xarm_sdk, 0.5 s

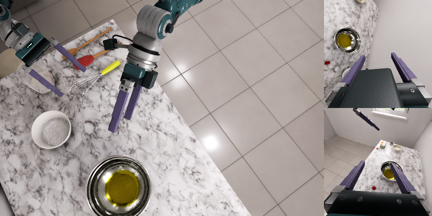R 227 -258 1267, 83 30 -47, 34 -94 0, 80. L 420 -199 1336, 43 -69 -57, 31 -48 82, 80. Camera 591 -203 1902, -24 17 -96, 55 84 1
right.set_servo_cartesian([226.6, -258.0, 1267.1, 179.7, -61.8, 20.3])
right.set_gripper_position(850)
left.set_servo_cartesian([419.6, -199.0, 1335.6, 125.0, 0.2, 32.2])
left.set_gripper_position(850)

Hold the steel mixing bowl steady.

right.set_servo_cartesian([226.7, -258.0, 1255.3, 179.8, -61.8, 20.3])
left.set_servo_cartesian([420.3, -198.6, 1323.3, 125.0, 0.2, 32.1])
